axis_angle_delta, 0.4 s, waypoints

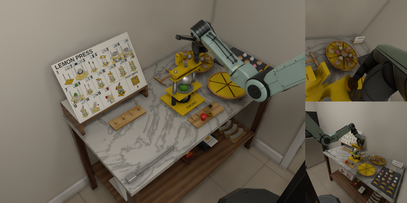R 412 -547 262, 0 0 -100, -29 -96 0, 8, tips 14 37 148, 21 74 150, 8 54 76, -14 52 67. Base. Camera 604 616 1116, 2 -70 -71, -100 -2 -1

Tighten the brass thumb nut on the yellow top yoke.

position: 0.1 0.0 0.0; gripper: 0.0; thumb: 1.7 3.0 -1.1; index: 0.4 -2.4 -0.9; middle: 0.0 0.0 0.0; ring: 0.0 -0.1 0.0
